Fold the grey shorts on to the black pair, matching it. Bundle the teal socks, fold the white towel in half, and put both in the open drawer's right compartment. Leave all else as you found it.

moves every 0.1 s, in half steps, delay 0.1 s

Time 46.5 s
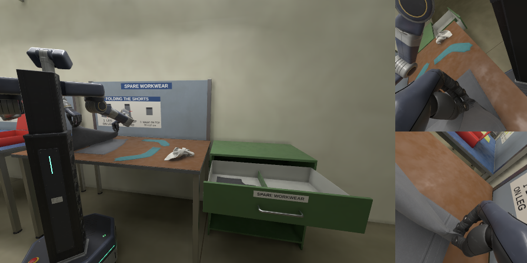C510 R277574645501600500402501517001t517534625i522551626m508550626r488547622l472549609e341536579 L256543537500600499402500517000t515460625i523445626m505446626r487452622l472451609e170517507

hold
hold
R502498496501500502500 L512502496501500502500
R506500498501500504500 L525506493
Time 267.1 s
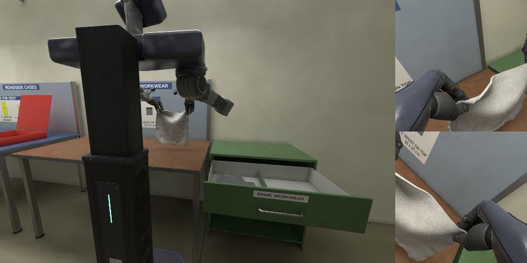C510 R479516549499598521494479598000t517540625i522552626m505548627r488547622l472549610e537501465 L426515557546589505469521407000t514462625i521447626m504446625r487453621l472451609e351514477

hold
hold
hold
hold
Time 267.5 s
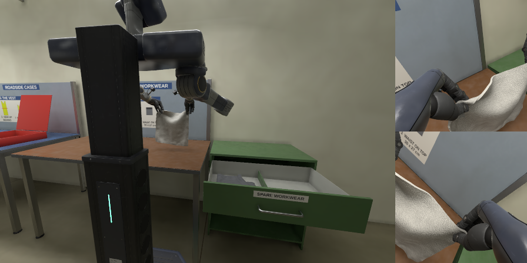C510 R479516549499598521494479598000t517540625i522552626m505548627r488547622l472549610e537501465 L426515557546589505469521407000t514462625i521447626m504446625r487453621l472451609e351514477

hold
hold
hold
hold
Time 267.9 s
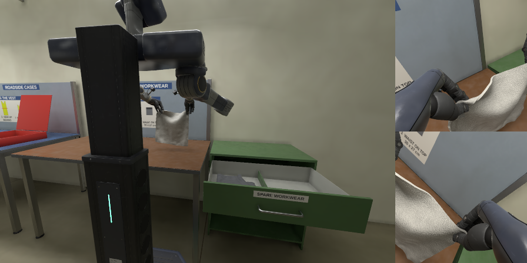C510 R479516549499598521494479598000t517540625i522552626m505548627r488547622l472549610e537501465 L426515557546589505469521407000t514462625i521447626m504446625r487453621l472451609e351514477

hold
hold
hold
hold
